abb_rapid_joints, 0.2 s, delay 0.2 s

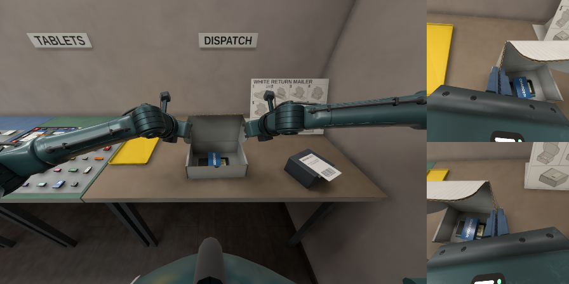R joints 116 44 -120 116 49 -47 75, 562 -141 994, 75 21 -63, 30 -95 4, 3. L joints 79 41 -77 115 40 -73 60, 559 101 995, 76 -18 -62, -26 -96 -4, 2. Torso joints 347. Base. Head -1 38. Camera 115 -2 1288, 79 -1 -61, -2 -100 0
T_ROB_R: MoveAbsJ [115.6,44.5,-120.4,115.5,48.8,-47.1,74.8], vmax, fine, tool0;
T_ROB_R: g_MoveTo 2.7;
T_ROB_L: MoveAbsJ [79.0,40.5,-76.7,114.6,40.2,-72.7,60.1], vmax, fine, tool0;
T_ROB_L: g_MoveTo 2.5;
Set_torso [346.8];
Set_base [0.0,0.0,0.0];
Set_head [-1.0,38.0];

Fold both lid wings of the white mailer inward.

T_ROB_R: MoveAbsJ [108.3,32.3,-116.0,118.1,35.8,-75.8,107.4], vmax, fine, tool0;
T_ROB_R: g_MoveTo 4.4;
T_ROB_L: MoveAbsJ [76.1,28.0,-80.8,114.7,21.2,-94.4,86.6], vmax, fine, tool0;
T_ROB_L: g_MoveTo 4.4;
Set_torso [347.9];
Set_base [0.1,0.0,0.0];
